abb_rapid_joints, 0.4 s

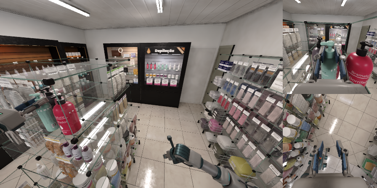R joints 68 50 -59 123 -118 91 51, 493 -187 1216, 46 11 -88, 23 -97 1, 40. L joints 93 89 -41 109 -95 43 18, 447 455 1687, 97 -21 16, -21 -98 0, 30. Torso joints 555. Base. Head 0 25. Camera 77 2 1892, 91 0 -42, 0 -100 0
T_ROB_R: MoveAbsJ [68.4,50.2,-59.4,122.8,-117.7,91.4,50.7], vmax, fine, tool0;
T_ROB_R: g_MoveTo 39.8;
T_ROB_L: MoveAbsJ [93.4,88.6,-40.7,108.6,-94.7,42.6,17.6], vmax, fine, tool0;
T_ROB_L: g_MoveTo 29.6;
Set_torso [555.5];
Set_base [0.0,0.0,0.0];
Set_head [0.0,25.0];

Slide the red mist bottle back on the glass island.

T_ROB_R: MoveAbsJ [68.4,50.2,-59.4,122.9,-117.6,91.4,50.7], vmax, fine, tool0;
T_ROB_L: MoveAbsJ [93.3,89.6,-40.5,109.1,-93.9,42.5,17.4], vmax, fine, tool0;
T_ROB_L: g_MoveTo 39.0;
Set_base [0.1,0.0,0.0];
Set_head [0.0,25.1];
